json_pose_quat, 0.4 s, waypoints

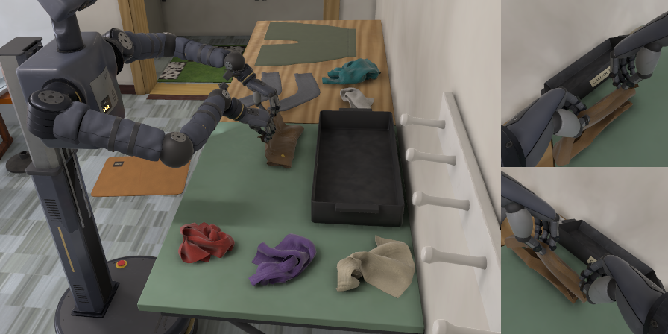R 551 196 112, 11 23 -97, 95 25 17, 0, tips 18 51 119, 23 61 126, 4 54 123, -12 53 119, -28 55 109. L 549 317 116, 11 -23 -97, -96 23 -17, 0, tips 16 -49 120, 19 -62 126, 4 -57 124, -12 -53 119, -28 -56 109. Base. Camera 801 -1345 1019, -16 82 -55, 99 15 -6
{"right": {"position": [0.551, 0.196, 0.112], "rotation": [0.027, -0.601, -0.789, -0.127], "gripper": 0.000, "thumb": [0.018, 0.051, 0.119], "index": [0.023, 0.061, 0.126], "middle": [0.004, 0.054, 0.123], "ring": [-0.012, 0.053, 0.119], "little": [-0.028, 0.055, 0.109]}, "left": {"position": [0.549, 0.317, 0.116], "rotation": [0.026, 0.608, -0.783, 0.127], "gripper": 0.000, "thumb": [0.016, -0.049, 0.120], "index": [0.019, -0.062, 0.126], "middle": [0.004, -0.057, 0.124], "ring": [-0.012, -0.053, 0.119], "little": [-0.028, -0.056, 0.109]}, "base": [0.000, 0.000, 0.000]}

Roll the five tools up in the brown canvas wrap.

{"right": {"position": [0.592, 0.192, 0.136], "rotation": [0.004, -0.602, -0.782, -0.164], "thumb": [0.020, 0.073, 0.106], "index": [0.020, 0.037, 0.116], "middle": [0.004, 0.048, 0.121], "ring": [-0.012, 0.054, 0.120]}, "left": {"position": [0.591, 0.320, 0.142], "rotation": [0.002, 0.613, -0.772, 0.169], "thumb": [0.019, -0.074, 0.105], "index": [0.020, -0.039, 0.117], "middle": [0.004, -0.050, 0.120], "ring": [-0.012, -0.053, 0.120]}}
